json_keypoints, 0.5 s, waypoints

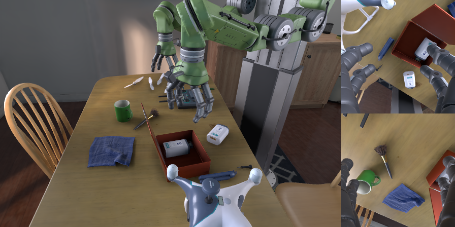R 385 -258 261, 0 0 -100, 0 100 0, 126, tips 18 -74 147, 18 74 147, -18 74 147, -18 -74 147. L 620 103 327, 3 0 -100, 2 -100 0, 78, tips 18 50 147, 18 -45 147, -18 -45 147, -18 45 147. Camera 1032 475 672, -57 -62 -54, -74 68 0
{"right": {"points": [385.5, -258.3, 381.1, 385.4, -331.2, 261.0, 385.3, -185.1, 261.2], "thumb": [18.4, -73.8, 146.7], "index": [18.4, 73.6, 146.7], "middle": [-18.4, 73.6, 146.7], "ring": [-18.4, -73.6, 146.7]}, "left": {"points": [616.9, 102.5, 447.0, 620.9, 53.4, 327.0, 619.1, 151.8, 327.1], "thumb": [18.4, 49.6, 147.1], "index": [18.4, -44.8, 147.1], "middle": [-18.4, -44.8, 147.1], "ring": [-18.4, 44.8, 147.1]}}

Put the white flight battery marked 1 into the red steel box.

{"right": {"points": [490.0, -274.9, 384.7, 490.0, -347.9, 264.6, 489.9, -201.8, 264.7]}, "left": {"points": [457.7, 60.9, 335.5, 477.5, 11.5, 216.3, 467.2, 114.0, 216.6], "index": [18.4, -49.3, 146.9], "middle": [-18.4, -49.3, 146.9], "ring": [-18.4, 49.3, 146.9]}}
